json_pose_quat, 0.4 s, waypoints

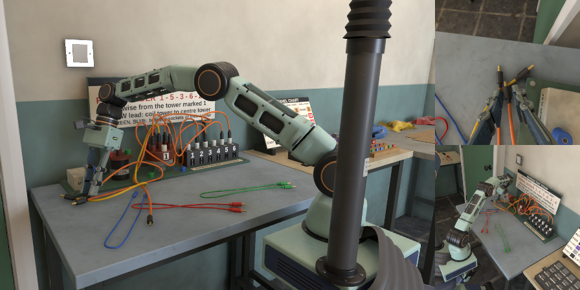R 560 412 35, -17 36 -92, 90 43 0, 21. Base. Camera -398 655 387, 79 -57 -23, -58 -81 2
{"arm": {"position": [0.560, 0.412, 0.035], "rotation": [0.172, -0.522, -0.828, -0.110], "gripper": 0.021}, "base": [0.000, 0.000, 0.000]}

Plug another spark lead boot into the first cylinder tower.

{"arm": {"position": [0.560, 0.412, 0.037], "rotation": [0.171, -0.522, -0.828, -0.111], "gripper": 0.000}}
